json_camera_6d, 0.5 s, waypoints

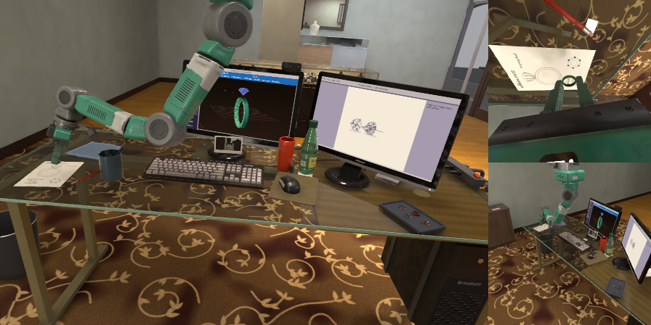R -649 -13 1064, -40 89 22, 38 38 -84, 26. Base. Camera 528, 7 -92 -40
{"arm": {"position": [-0.649, -0.013, 1.064], "rotation": [0.834, 0.247, 0.493, 0.385, 0.380, -0.841], "gripper": 0.026}, "base": [0.000, 0.000, 0.000]}

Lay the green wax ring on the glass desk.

{"arm": {"position": [-0.678, -0.033, 1.106], "rotation": [0.859, 0.284, 0.426, 0.301, 0.393, -0.869], "gripper": 0.024}, "base": [0.000, 0.000, 0.000]}
